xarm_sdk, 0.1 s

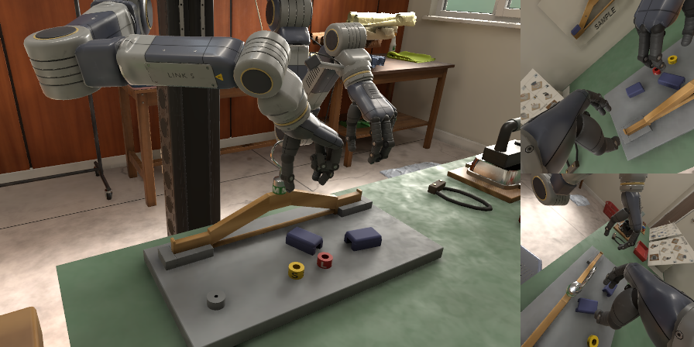R 516 -30 156, -1 0 -100, -9 100 0, 51, tips 15 14 124, 23 80 125, 6 80 125, -10 40 67, -21 39 60. L 461 158 158, 0 0 -100, -100 0 0, 51, tips 15 -14 124, 23 -80 125, 6 -79 125, -10 -40 66, -21 -39 60. Base. Camera 1013 -424 455, -78 47 -42, 51 86 3
right.set_servo_cartesian([516.0, -29.7, 155.6, -179.9, -0.5, -175.0])
right.set_gripper_position(453)
right.move_thumb(15.0, 13.7, 123.9)
right.move_index(23.4, 80.0, 125.2)
right.move_middle(6.4, 79.9, 124.9)
right.move_ring(-9.7, 40.1, 66.5)
right.move_little(-21.3, 39.2, 59.9)
left.set_servo_cartesian([461.0, 158.1, 158.0, 179.8, 0.0, -90.2])
left.set_gripper_position(451)
left.move_thumb(15.0, -13.6, 124.3)
left.move_index(23.5, -79.6, 125.3)
left.move_middle(6.4, -79.5, 124.7)
left.move_ring(-9.5, -40.2, 66.0)
left.move_little(-21.2, -39.1, 59.5)
base.move(0.0, 0.0, 0.0)

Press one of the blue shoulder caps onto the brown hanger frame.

right.set_servo_cartesian([521.0, -27.9, 110.0, -180.1, -0.1, -163.4])
right.set_gripper_position(455)
right.move_thumb(15.2, 13.4, 123.9)
right.move_index(23.4, 80.3, 125.1)
right.move_middle(6.4, 80.0, 125.0)
right.move_ring(-9.8, 40.1, 66.6)
right.move_little(-21.4, 39.5, 59.1)
left.set_servo_cartesian([460.7, 158.1, 157.9, 179.8, 0.0, -90.2])
left.set_gripper_position(448)
left.move_thumb(15.0, -14.5, 124.3)
left.move_index(23.5, -79.0, 125.2)
left.move_middle(6.4, -79.2, 124.7)
left.move_ring(-9.6, -40.2, 66.0)
left.move_little(-20.8, -39.1, 59.0)
base.move(-0.1, 0.0, 0.0)
